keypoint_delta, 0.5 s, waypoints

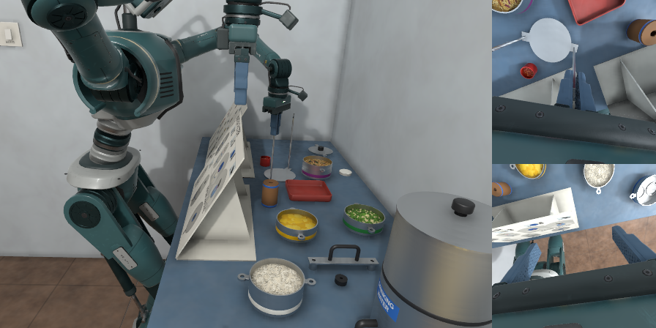R -6 118 661, 0 100 0, 4 0 -100, 110. L 115 329 1120, 0 100 1, -57 1 -82, 6. Base. Camera 521, 2 38 93, 100 -5 0

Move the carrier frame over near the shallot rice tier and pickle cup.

R500500500 L500500500490500485510500515 B500500500
